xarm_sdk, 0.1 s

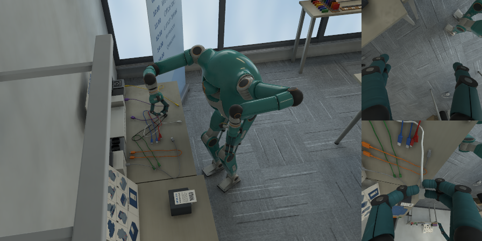R 502 -39 974, 0 39 -92, -100 2 1, 6, tips 0 -13 129, 12 9 130, -12 11 131. L 331 422 995, 1 1 -100, -86 -51 -1, 126, tips 0 75 145, 12 -74 147, -12 -74 147. Base. Camera 1191 1276 2312, -39 -62 -69, -82 57 -5
right.set_servo_cartesian([502.4, -38.6, 974.1, 179.2, 23.2, -91.6])
right.set_gripper_position(39)
right.move_thumb(0.0, -12.8, 129.3)
right.move_index(11.5, 9.0, 130.1)
right.move_middle(-11.5, 11.3, 130.9)
left.set_servo_cartesian([331.5, 422.4, 995.1, -179.3, 0.0, -59.5])
left.set_gripper_position(850)
left.move_thumb(0.0, 75.1, 145.4)
left.move_index(11.5, -74.1, 146.5)
left.move_middle(-11.5, -74.1, 146.5)
base.move(0.0, 0.0, 0.0)

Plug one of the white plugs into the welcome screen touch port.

right.set_servo_cartesian([521.8, -53.9, 1017.9, 179.0, 33.3, -95.7])
right.set_gripper_position(0)
right.move_thumb(0.0, -1.9, 122.2)
right.move_index(11.5, 0.6, 125.8)
right.move_middle(-11.5, 0.2, 124.8)
left.set_servo_cartesian([331.4, 422.6, 994.8, -179.4, 0.0, -59.5])
base.move(0.2, -0.1, 0.0)
